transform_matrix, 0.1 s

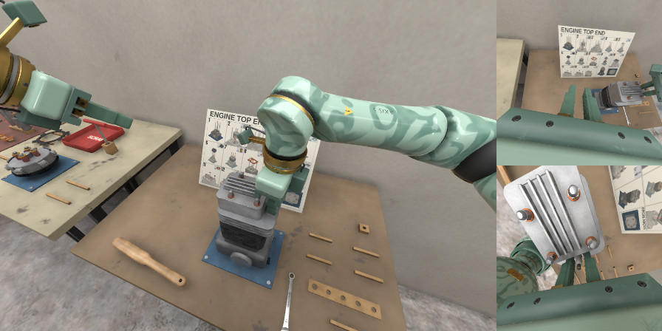R 422 -56 245, 3 1 -100, 88 -48 2, 18. L 492 236 405, 59 -40 -70, -57 -82 0, 15. Base. Head 0 41. Camera 182 0 566, 75 0 -66, 0 -100 0
right matrix: 0.480 0.877 0.027 0.422 0.877 -0.481 0.009 -0.056 0.020 0.019 -1.000 0.245; gripper: 0.018
left matrix: 0.581 -0.566 0.585 0.492 -0.398 -0.824 -0.402 0.236 0.710 0.001 -0.704 0.405; gripper: 0.015
base: 0.000 0.000 0.000
head: 0.001 0.722

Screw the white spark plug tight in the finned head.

right matrix: 0.488 0.872 0.026 0.421 0.873 -0.488 0.008 -0.056 0.020 0.019 -1.000 0.245; gripper: 0.031
